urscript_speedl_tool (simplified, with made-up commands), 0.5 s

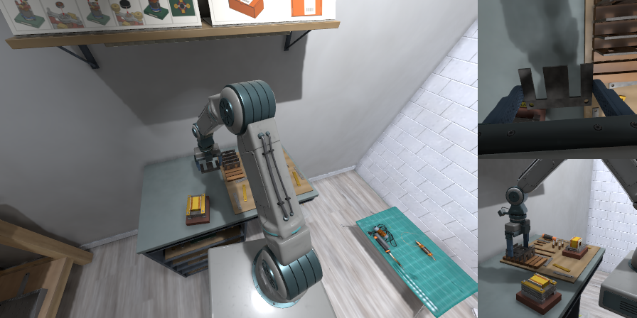R -147 617 527, -1 100 0, 95 1 31, 96. Base. Camera 749, 0 73 68, 100 0 0

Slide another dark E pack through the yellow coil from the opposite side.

speedl(in_tool([-0.114, 0.186, -0.020, 0.00, 0.00, 0.02]), a=5)
rq_move(37)
set_base([0.000, 0.000, 0.000])
